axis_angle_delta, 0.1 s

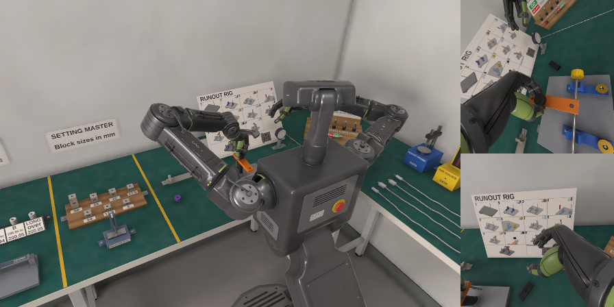R 501 -232 202, 17 62 -76, 96 -27 0, 45, tips 15 17 124, 24 76 126, 6 76 126, -10 40 66, -21 39 60. L 410 -5 127, -1 1 -100, -59 80 1, 24, tips 14 -28 124, 24 -68 125, 6 -67 125, -9 -41 58, -21 -41 52. Base. Camera -507 581 882, 71 -42 -57, -49 -87 2

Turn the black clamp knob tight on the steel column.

right position: 0.0 0.1 0.0; gripper: 4.5; thumb: 0.0 0.0 0.0; index: 0.0 0.0 0.0; middle: 0.0 0.0 0.0; ring: 0.0 0.0 0.0; little: 0.0 0.0 0.0
left position: -0.1 -0.1 0.1; rotation: -0.01 0.00 -1.00 16.0; gripper: 0.9; thumb: 0.2 -1.5 -0.4; index: -0.1 0.9 -0.2; middle: 0.0 0.6 -0.2; ring: -0.1 -0.1 -0.1; little: 0.0 0.0 -0.1
base: 0.0 0.0 0.0
